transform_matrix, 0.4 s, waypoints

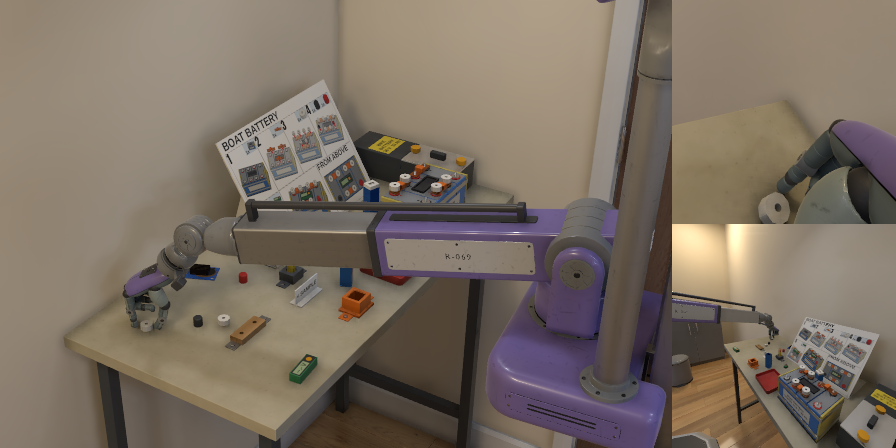R 861 127 18, 0 -1 -100, 95 33 0, 14, tips 15 24 122, 16 71 123, 6 36 87, -8 32 78, -18 32 70. Base. Camera -220 1504 1245, 37 -78 -50, -90 -44 0
matrix: -0.326 0.945 0.000 0.861 0.945 0.326 -0.006 0.127 -0.006 -0.002 -1.000 0.018; gripper: 0.014; thumb: 0.015 0.024 0.122; index: 0.016 0.071 0.123; middle: 0.006 0.036 0.087; ring: -0.008 0.032 0.078; little: -0.018 0.032 0.070
base: 0.000 0.000 0.000

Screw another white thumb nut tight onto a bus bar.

matrix: -0.326 0.945 0.000 0.860 0.945 0.326 -0.007 0.127 -0.006 -0.002 -1.000 0.019; gripper: 0.005; thumb: 0.015 0.030 0.122; index: 0.015 0.065 0.123; middle: 0.007 0.036 0.086; ring: -0.008 0.031 0.077
